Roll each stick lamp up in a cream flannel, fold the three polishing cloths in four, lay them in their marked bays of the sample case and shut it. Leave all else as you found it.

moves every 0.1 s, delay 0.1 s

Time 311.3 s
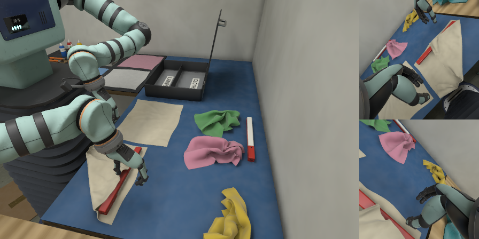C535 R467612345477597506594524477045t512510604i518568605m503568605e393556306 L436605400468595508408468523025t513480604i517442605m504442605e459552469

L521492524499500493500
L522492525499500493500
L523493526499500493500
L522494525498500493500
L521494523498500494500
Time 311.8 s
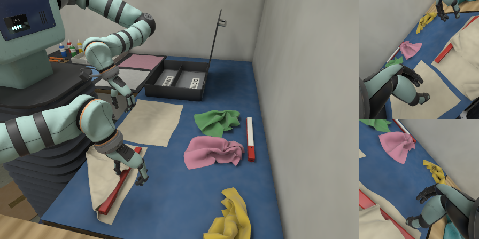C535 R467612345477597506594524477045t512510604i518568605m503568605e393556306 L449601414481598505405480524025t513480604i517442605m504442605e462547485

L519495521499500494500
L516496517499500495500
L512496513499500496500
L506497508
L501498503
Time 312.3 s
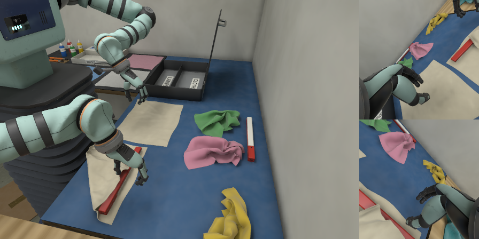C535 R467612345477597506594524477045t512510604i518568605m503568605e393556306 L458599423490599502403490524025t513480604i517442605m504442605e462543498

hold
hold
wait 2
R498500507499500498500
R496501514499500496500
R495502520499499495500
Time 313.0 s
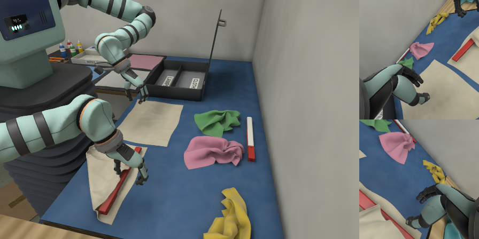C535 R467612346478597506595523477045t512510604i518568605m503568605e393557306 L458599423490599503403490524025t513480604i517442605m504442605e461542499

R494503523498499494500t500501500m500499500
R493503525498500493500
R493504525498500493500t500502500i500499500
R493504526498499493500t500501500
R493504525499499494500
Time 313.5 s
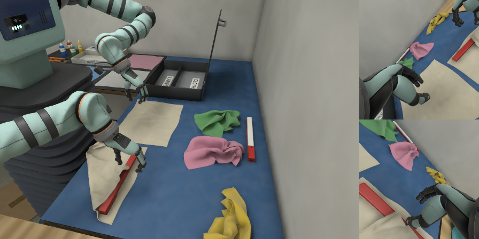C535 R464615358489599502597511477044t512511604i518568605m504568605e391564311 L458599423490599503403490524025t513480604i517442605m504442605e461542499

R494504522499500494500e499511511
R494505520499500495500t500501500
R495505515499499496500m500499500
R496505510
R497507506500500499500
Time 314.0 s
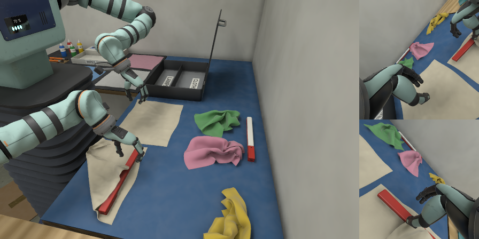C535 R461618369499600500598501478043t513512604i518567605m504567605e390570318 L458599423490599503403490524025t513480604i517442605m504442605e462542499

R497509502
R497511501
R498512501
R498511501
R498510501
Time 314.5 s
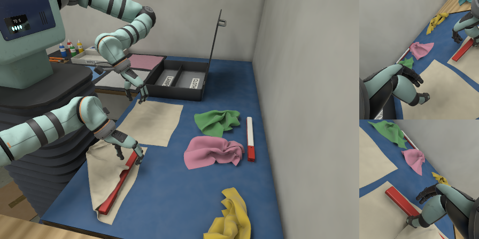C535 R460624371500600500598500478042t513512604i518567605m504567605e388572320 L458599423490599503403490524025t513480604i517442605m504442605e462542499

R499507501
R499504500
R499501500
hold
hold
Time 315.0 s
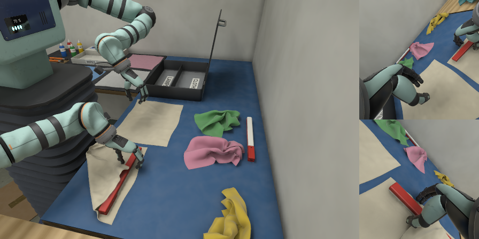C535 R460628371500600500598500478042t513512604i518567605m504567605e388573321 L458599423490599503403490524025t513480604i517442605m504442605e462542499

hold
Rt500506500i499496500m500498500
Rt500502500i500498500
Rt500504500i500498500
Rt501510498i500493499m500495499
Rt500499500i500499500m500499500
Rt500499500
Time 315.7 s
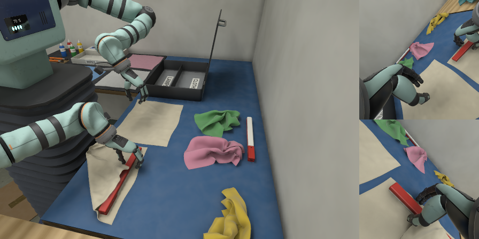C535 R460628371500600500598500478034t513517604i518564605m504564605e388573321 L458599423490599503403490524025t513480604i517442605m504442605e462542499

Rt500501500i500499500m500499500
Rt500501500i500499500m500498500
Rm500499500
Rt500507499i500495500m500497500
Rt500501500i500497500m500497500
Rt500505500i500497500
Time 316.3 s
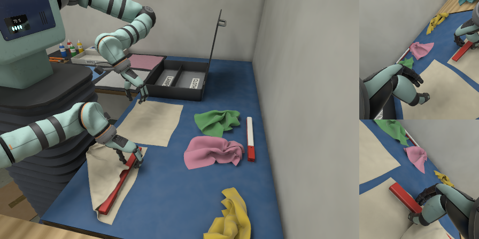C535 R460628371500600500598500478026t513521604i518560605m504561605e388573321 L458599423490599503403490524025t513480604i517442605m504442605e462542499

Rt501511498i500493499m500495499
Rt501512497
Rt501515495i499490497m500494498
Ri499490497
Rt501513496i499489497m500494498
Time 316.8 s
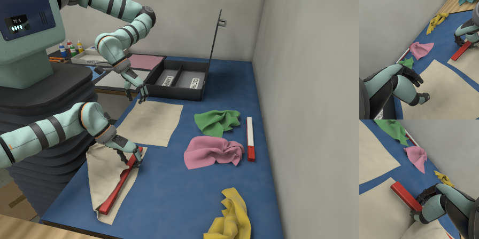C535 R460628371500600500598500478018t513527603i518557605m504557605e388573321 L458599423490599503403490524025t513480604i517442605m504442605e462542499

hold
Rt501514496i500489497
Rt501515495i500489497m500494499
hold
hold
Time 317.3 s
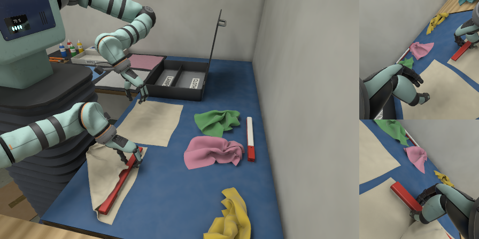C535 R460628371500600500598500478017t513526604i518556605m503556605e388573321 L458599423490599503403490524025t513480604i517442605m504442605e462542499

hold
R501497500
R502495499
R503494498
R504494498
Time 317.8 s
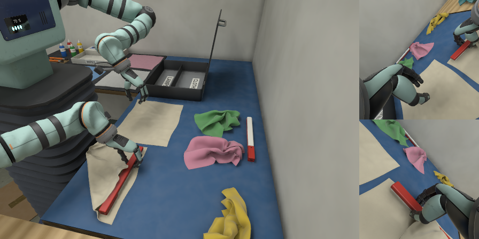C535 R461627371500600500598500478017t513526604i518556605m503556605e388573321 L458599423490599503403490524025t513480604i517442605m504442605e462542499

R505494499e507496498
R506495499
R508496498
R511497497
R514497496
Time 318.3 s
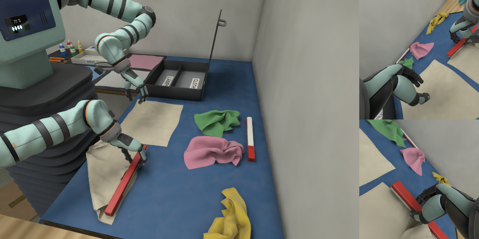C535 R465625370500600500598500478017t513526604i518556605m503556605e391571320 L458599423490599503403490524025t513480604i517442605m504442605e462542499

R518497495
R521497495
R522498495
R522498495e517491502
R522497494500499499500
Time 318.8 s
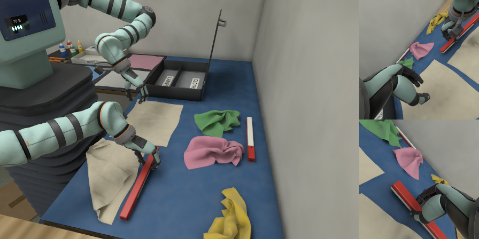C535 R476625367500600500598500478017t513526604i518556605m503556605e398569322 L458599423490599503403490524025t513480604i517442605m504442605e462542499

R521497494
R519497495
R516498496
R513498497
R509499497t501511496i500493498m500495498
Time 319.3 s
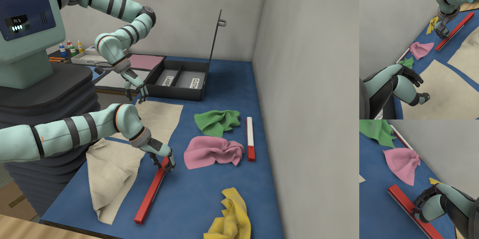C535 R487625364500600500598500479003t513535601i517549603m503552604e406565324 L458599423490599503403490524025t513480604i517442605m504442605e462542499

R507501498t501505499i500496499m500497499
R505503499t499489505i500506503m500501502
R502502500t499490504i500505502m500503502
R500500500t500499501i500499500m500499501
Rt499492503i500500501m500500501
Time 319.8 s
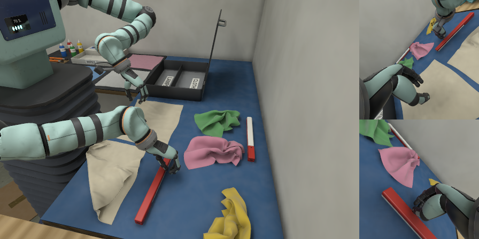C535 R491626363500600500598500479004t513535602i517551605m503551605e409564325 L458599423490599503403490524025t513480604i517442605m504442605e461542499

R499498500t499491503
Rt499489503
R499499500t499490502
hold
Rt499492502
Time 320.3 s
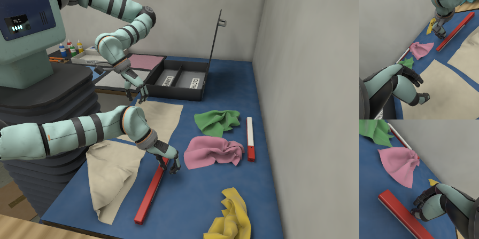C535 R491625363500600500598500479009t513530604i517551606m503551606e409564325 L458599423490599502403490524025t513480604i517442605m504442605e461542499

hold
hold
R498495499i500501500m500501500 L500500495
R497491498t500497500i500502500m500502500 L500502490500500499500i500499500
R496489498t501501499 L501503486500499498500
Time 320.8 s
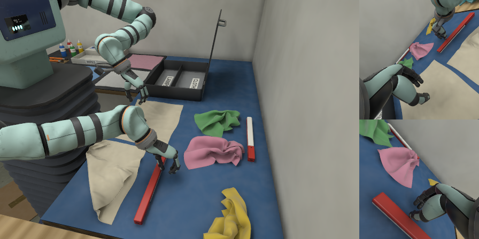C535 R491624363500600500598500479016t512523606i517551606m503551606e408564325 L459600422490599502403490524025t513480604i517442605m504442605e462543498

R495488497t501503499 L502504484499499498500
R495489496t501502499i500501500m500501500 L502504483499499498500
R494491496i500502500m500502500 L501504482499500497500t500501500m500499500
R492494493 L502505480499500497500
R488496489t500499500 L502506480499499498500
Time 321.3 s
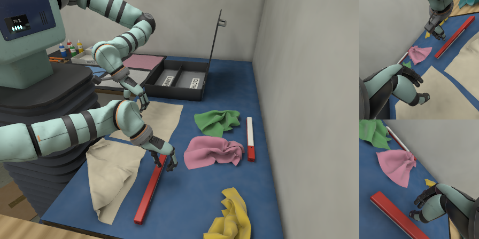C535 R488620361501600500598500479016t513525605i517553606m503554606e406563321 L460603412494600502403494523026t513480604i518441605m504441605e462547489

R483497484 L502506479499499498500
R478497479i500501500m500501500 L502506479499500497500
R475497476 L501506480499500497500e499503480
R473498475t500499500 L501506482499499498500
R471498474e475488476 L502506483
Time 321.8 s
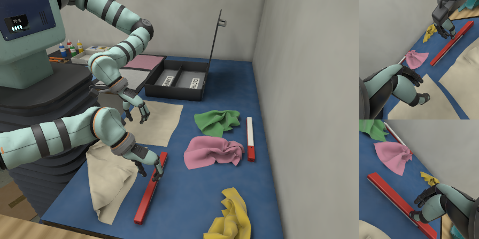C535 R477619350501600500598499479018t513524605i518555606m503555606e396562312 L462607401498600500402498522027t512480604i518441605m504441605e461551478

R471498474t500498500i500501500m500501500 L502507485499500498500
R473498476500500501500t500499500 L501507487
R476498479t500499500i500501500 L501507490
R479499483 L501508492
R483499487 L501509494
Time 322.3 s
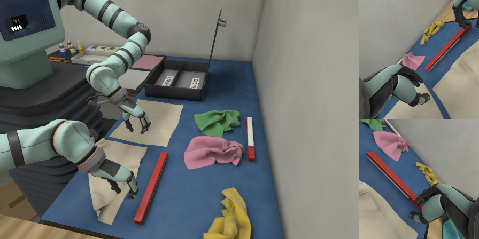C535 R463618336500600500598500479021t513523605i518556606m503556606e382555300 L464612393500600500402500521027t512480604i518441605m504441605e459553470

R487500491 L501510495
R490502494 L501512495
R491505496 L500513495
R492507496 L500512496
R493508497 L500511496e497501492
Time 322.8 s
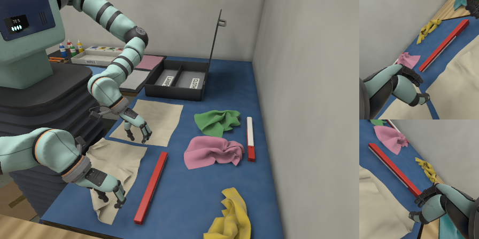C535 R457621331500600500598500479021t513522605i518556606m503556606e375553297 L464619389500600500402500521027t512480604i518441605m504441605e457556466

R494508498 L500510497
R495507498 L500508497
R496505499 L500506498
R497502500 L500503500
L499500501
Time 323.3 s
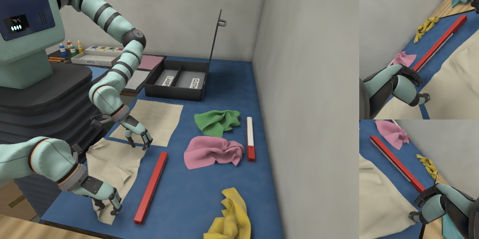C535 R454625330500600500598500479021t513522605i518556606m503556606e373554298 L465625387500600500402500521027t512480604i518441605m504441605e455557462

hold
hold
R499500502 L499500501
R499501502i500501500m500501500 L498502501500500499500
R499502502 L498503502
R499503502t500499500 L498503502500500499500
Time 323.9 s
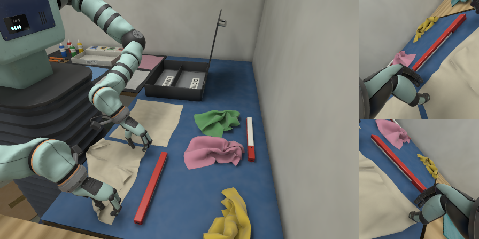C535 R454626330500600500598500479021t513522605i518557606m503557606e372554298 L464626387501600500402501521027t512480604i518441605m504441605e454557462

R499503503 L498503502
R499503503 L498503501500500499500
R499502502499500500500 L498502501
R499501502 L499502502499500499500
hold
